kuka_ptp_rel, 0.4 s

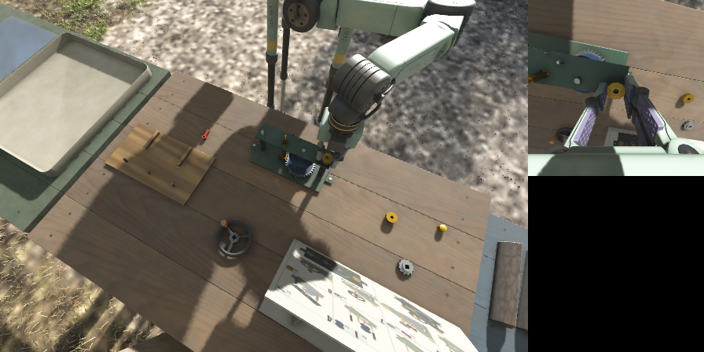R joints -77 101 76 108 75 100 147, 649 168 937, 0 0 -100, 0 100 0, 27. Torso joints 618. Base. Camera 989 116 1496, -39 -14 -91, -29 96 -2

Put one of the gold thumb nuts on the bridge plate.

PTP_REL {A1 0.11, A2 -0.02, A3 -0.06, A4 0.01, A5 -0.02, A6 0.07, A7 0.22}
GRIP(38.1)
